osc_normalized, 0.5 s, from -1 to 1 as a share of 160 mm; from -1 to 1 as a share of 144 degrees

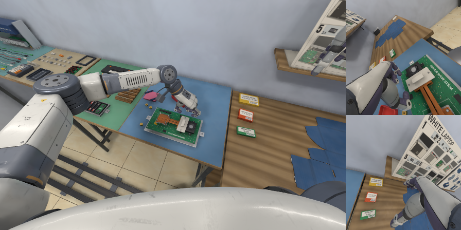R 410 -450 366, 0 0 -100, 62 -79 0, 96, tips 15 -12 123, 21 106 124, 4 106 125, -13 107 122, -28 104 102. L 478 -103 70, 0 0 -100, 42 91 0, 30, tips 16 -15 107, 16 -78 108, 6 -43 74, -10 -40 66, -22 -39 59. Base. Head -5 54. Camera 123 -7 563, 59 -5 -81, -9 -100 0

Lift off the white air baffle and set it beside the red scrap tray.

[0.000, 0.000, 0.000, 0.000, 0.000, 0.000, -1.00, 0.000, 0.000, 0.000, 0.000, 0.000, 0.000, 0.000, 0.000, 0.000, 0.000, 0.000, 0.000, 0.000, 0.000, 0.000, -0.006, 0.003, -0.057, 0.000, 0.002, -0.002, 0.37, 0.000, 0.000, 0.000, 0.000, 0.000, 0.000, 0.000, 0.000, 0.000, 0.000, 0.000, 0.000, 0.000, 0.000, 0.000, 0.000, 0.000, 0.000, 0.000, 0.000]
